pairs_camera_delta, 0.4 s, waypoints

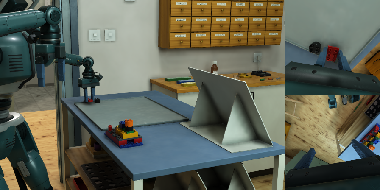R -298 -49 1247, 0 98 21, 33 -20 92, 110. L -297 23 2117, 0 98 22, -77 14 -62, 31. Base. Camera 503, 0 -98 -21

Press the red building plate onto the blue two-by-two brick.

R: position x=+0 y=+0 z=+0 | L: position x=+12 y=-62 z=-30 rotation rx=-0.2 ry=+0.4 rz=+0.2 grip=-9 | base forward=+0 left=+0 turn_left=+0.0
